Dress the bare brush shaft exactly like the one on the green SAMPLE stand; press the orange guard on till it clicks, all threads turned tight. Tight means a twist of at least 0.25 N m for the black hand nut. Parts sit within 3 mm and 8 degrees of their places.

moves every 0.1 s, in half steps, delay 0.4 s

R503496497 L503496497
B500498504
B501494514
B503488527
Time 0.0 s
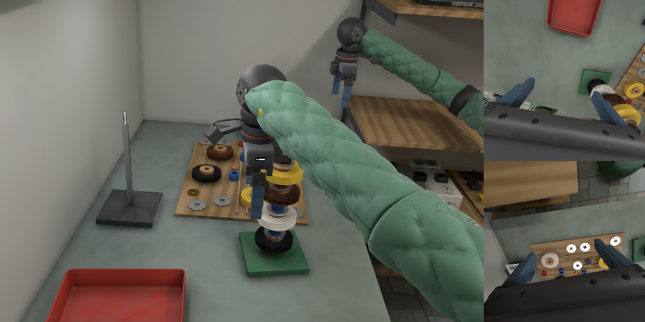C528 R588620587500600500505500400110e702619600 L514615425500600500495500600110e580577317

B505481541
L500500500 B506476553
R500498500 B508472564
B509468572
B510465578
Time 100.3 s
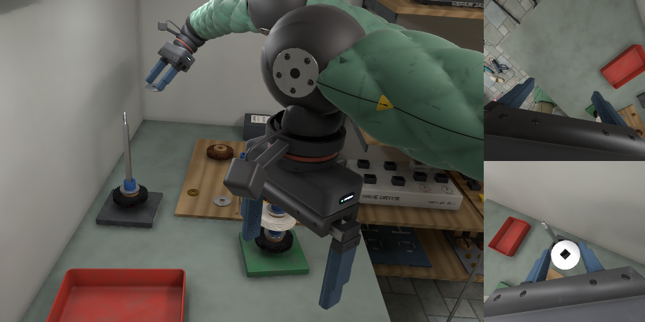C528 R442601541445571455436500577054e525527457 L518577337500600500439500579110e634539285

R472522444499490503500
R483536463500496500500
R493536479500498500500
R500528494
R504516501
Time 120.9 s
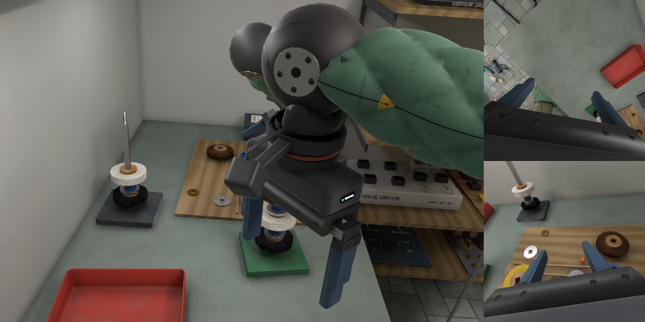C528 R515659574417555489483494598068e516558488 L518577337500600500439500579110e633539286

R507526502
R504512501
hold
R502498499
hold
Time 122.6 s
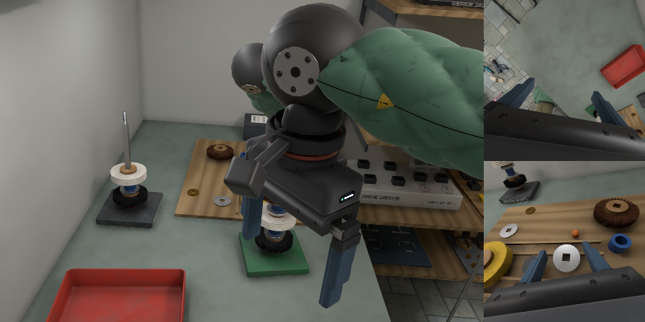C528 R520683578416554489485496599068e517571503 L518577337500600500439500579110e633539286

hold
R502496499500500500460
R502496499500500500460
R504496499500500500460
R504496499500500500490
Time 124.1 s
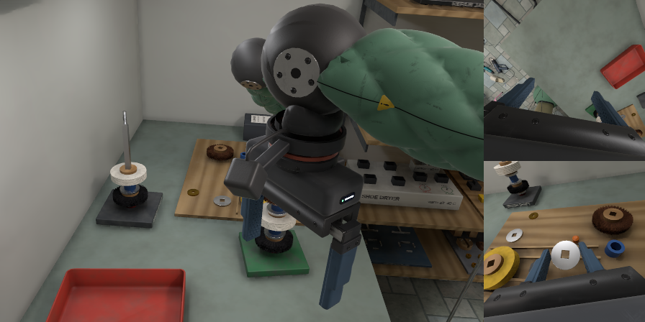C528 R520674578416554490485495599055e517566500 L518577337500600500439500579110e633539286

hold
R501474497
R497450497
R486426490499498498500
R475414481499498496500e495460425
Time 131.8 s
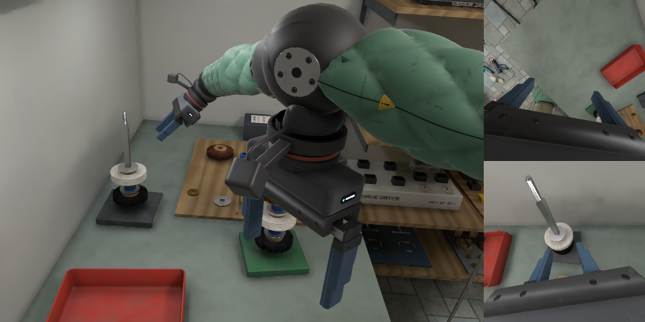C528 R453630533431570486479499598046e526544431 L518577337500600500439500579110e633539286

R577494590500508500500
R577508590500508500500
R577522588500508500500
R576534586500510500500
R573542583500508500500
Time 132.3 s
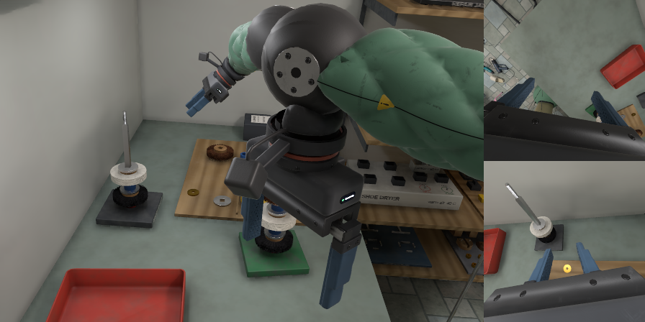C528 R471623553430571490485500599046e523540443 L518577337500600500439500579110e633539286

R569552578500508500500
R568560574500508500500
R565566571500508500500
R562572570500508500500
R558578565500508500500
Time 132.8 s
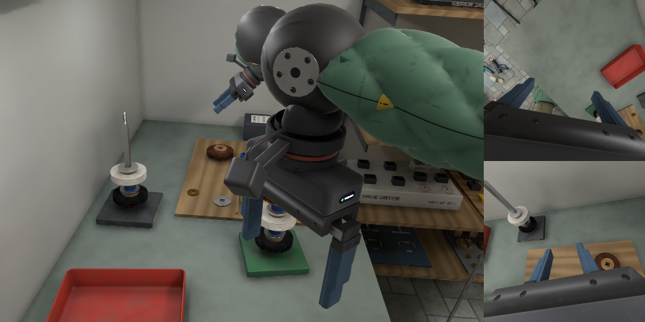C528 R491631578429571495493500600046e518546468 L518577337500600500439500579110e633539286

R554580558500508500500
R547578550
R537572540502504499500
R527566529502504499500
R519556517
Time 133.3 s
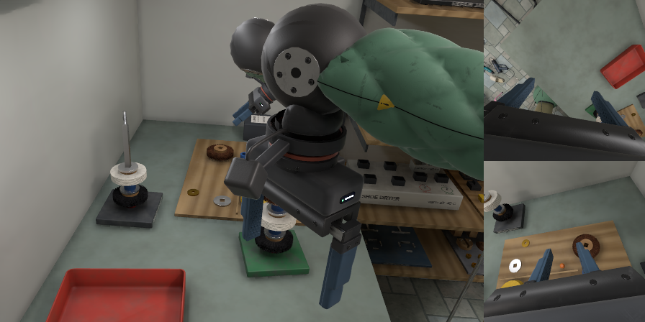C528 R505648595429571499499500600046e516555486 L518577337500600500439500579110e633539286

R511544509500502500500
R508532504
R505518502
hold
hold
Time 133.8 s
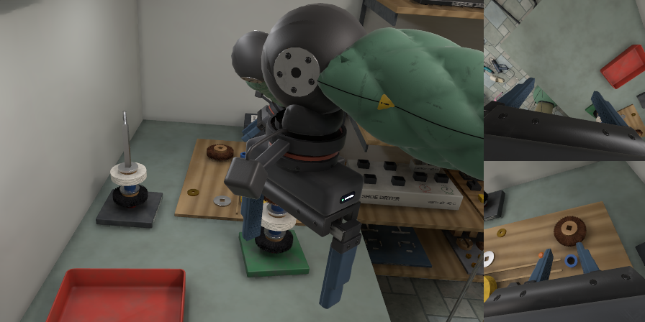C528 R513667604429571502503500600046e517564501 L518577337500600500439500579110e634539285

hold
R504516499
R504536501
R503544501
R503540501
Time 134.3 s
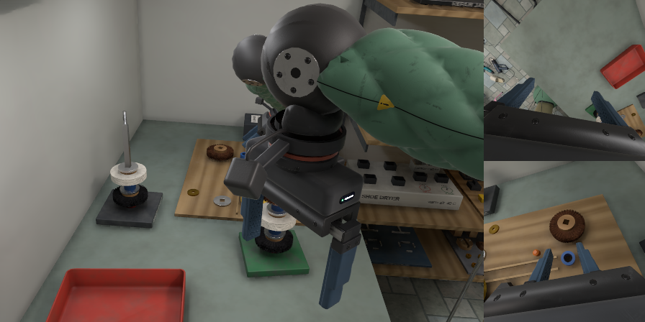C528 R514672605430571503504500600046e517566504 L518577337500600500439500579110e633539285

R504532499
R504524499
R502516499
R502510499
hold
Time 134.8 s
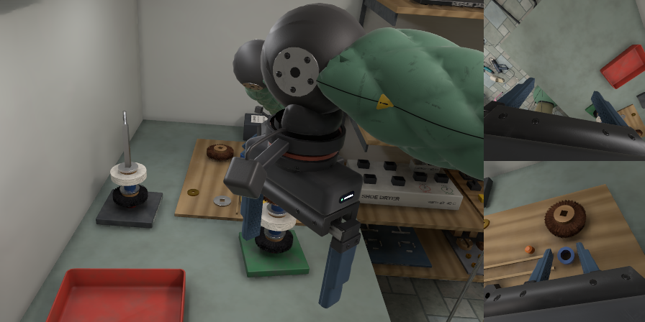C528 R514682605430571503504500600046e518570507 L518577338500600500439500579110e633539286

hold
hold
R502496499500500500460
R503496501500500500460
R504496501500500500460
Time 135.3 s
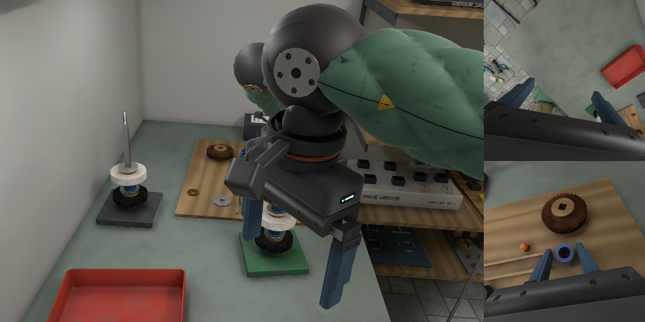C528 R514686605430571503504500600046e518572509 L518577337500600500439500579110e634539285

R504496499500500500462
hold
R502496499
R503490501
R503476501
R502460499
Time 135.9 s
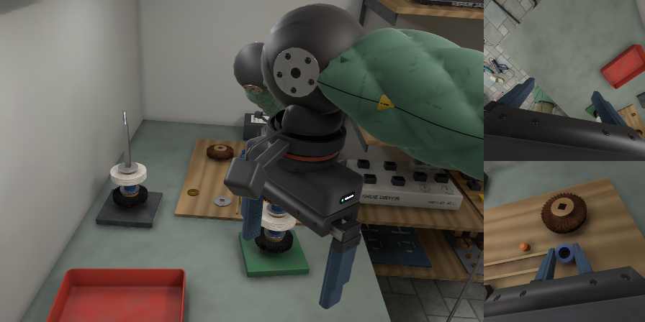C528 R514686605430571503504500600033e518572509 L518577337500600500439500579110e633539285

R504444499
R502440499e494486470
R503448501
R502464499
hold
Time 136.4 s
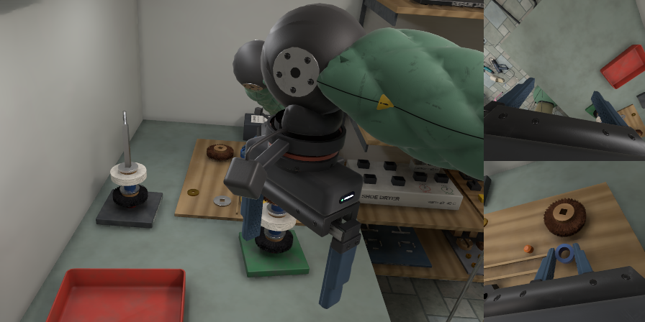C528 R514679605430571503504500600033e518569506 L518577337500600500439500579110e634539285

hold
hold
hold
R501474497
R498448494501498502500
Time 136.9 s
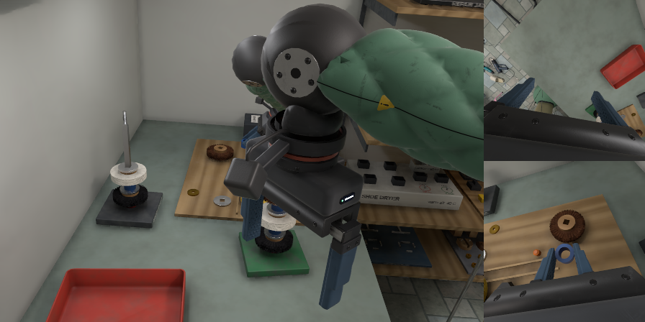C528 R514672605430571503504500600033e517567503 L518577337500600500439500579110e633539286

R488424485500494500500
R478414474500490500500
R463412460500488500500
R450416447499486503500
R441424438498486501500
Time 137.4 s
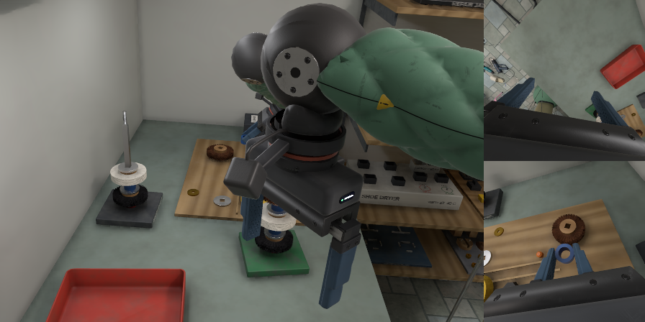C528 R513666604429571502503500600033e517565501 L518577337500600500439500579110e634539285

R435430434500484500500
R434434430500482500500
R433434428501482502500
R435434429501482502500
R434434432500482500500
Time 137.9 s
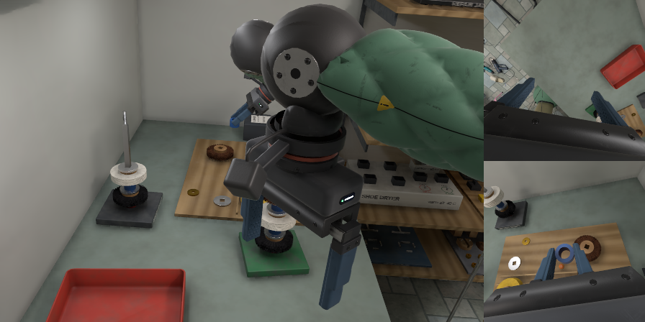C528 R499644590430571493490500600033e516553482 L518577337500600500439500579110e633539286

R434436430498482501500
R434434430498480501500e508486438
R436436431500480500500e509488440
R434434430501480502500e511484441
R436436431499482503500
